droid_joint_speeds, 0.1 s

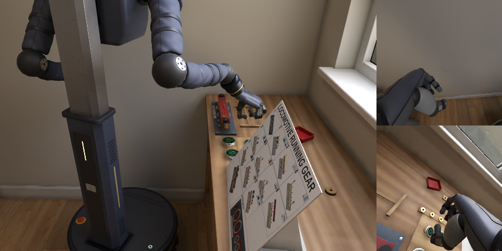R joints -55 21 29 122 -3 -59 75, 172 -526 856, 2 -4 -100, 34 -94 5, 15, tips 17 26 106, 17 68 108, 7 44 74, -10 40 66, -21 39 59. L joints -46 -8 11 114 -27 -39 50, 203 317 749, 0 0 -100, -70 -72 0, 10, tips 15 -29 124, 15 -64 126, 6 -44 74, -10 -40 66, -22 -39 59. Torso joints 823. Base. Camera -894 -719 1418, 80 34 -49, 40 -92 1

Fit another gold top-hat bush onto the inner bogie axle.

[0.07, 0.07, 0.23, -0.67, 0.29, 0.49, -0.24, 0.84, 0.000, 0.000, 0.000, 0.000, 0.000, 0.000, 0.000, 0.000, 0.000, 0.000, 0.000, 0.000, 0.000, 0.000, 0.000, 0.01, -0.01, 0.00, -0.01, -0.01, 0.00, 0.00, 0.90, 0.000, 0.000, 0.000, 0.000, 0.000, 0.000, 0.000, 0.000, 0.000, 0.000, 0.000, 0.000, 0.000, 0.000, 0.000, 0.003, 0.000, 0.000, 0.00]
